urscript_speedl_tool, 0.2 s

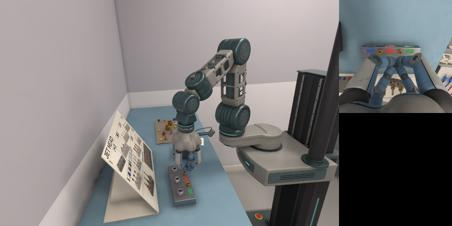R 38 454 608, -2 100 3, -60 1 -80, 8, tips 0 -13 158, 15 0 157, 0 15 158, -13 0 157. Base. Camera 568, -2 35 94, 100 6 0

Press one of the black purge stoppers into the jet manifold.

speedl(in_tool([0.013, 0.015, 0.006, 0.00, 0.00, 0.00]), a=5)
rq_move(255)
set_thumb([0.000, 0.000, 0.000])
set_index([0.001, 0.000, 0.005])
set_middle([0.000, 0.000, 0.000])
set_ring([0.000, 0.000, 0.000])
set_base([0.000, 0.000, 0.00])
